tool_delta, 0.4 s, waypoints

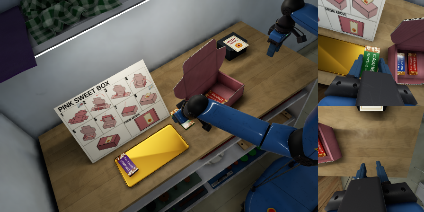R 366 766 825, -10 99 10, 74 0 67, 32. L -67 804 561, -34 83 45, 81 1 59, 47. Base. Camera 927, -15 78 61, 98 19 0

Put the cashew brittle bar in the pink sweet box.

R500500500500500500500 L511655499503500494494 B500500500
